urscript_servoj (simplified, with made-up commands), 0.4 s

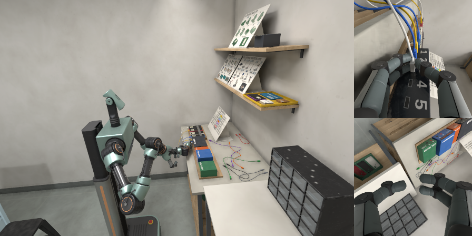R joints 31 51 139 76 -101 -16, 447 -230 1148, 52 37 -77, 20 82 53, 21, tips 0 -20 130, 12 19 131, -12 18 130. L joints 24 3 60 -80 -67 -91, 616 481 867, 34 92 -16, 13 13 98, 2, tips 0 10 145, 12 -8 147, -12 -10 147. Torso joints 701. Base. Camera 425 -1212 1800, 4 93 -35, 99 -7 -8
right: servoj([0.5396, 0.8821, 2.4226, 1.3275, -1.7662, -0.2863])
right: rq_move(212)
right: set_thumb([0.000, -0.020, 0.130])
right: set_index([0.012, 0.019, 0.131])
right: set_middle([-0.012, 0.018, 0.130])
left: servoj([0.4157, 0.0535, 1.0410, -1.3893, -1.1758, -1.5909])
left: rq_move(251)
left: set_thumb([0.000, 0.010, 0.145])
left: set_index([0.012, -0.008, 0.147])
left: set_middle([-0.012, -0.010, 0.147])
set_torso([0.701])
set_base([0.000, 0.000, 0.0000])

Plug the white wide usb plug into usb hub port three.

right: servoj([0.5416, 0.8730, 2.4187, 1.3224, -1.7737, -0.2903])
right: set_middle([-0.012, 0.019, 0.130])
left: servoj([0.4137, 0.0560, 1.0435, -1.3941, -1.1635, -1.5857])
left: rq_move(254)
left: set_thumb([0.000, -0.009, 0.135])
left: set_index([0.012, 0.007, 0.139])
left: set_middle([-0.012, 0.006, 0.140])
set_base([0.000, 0.000, -0.0009])
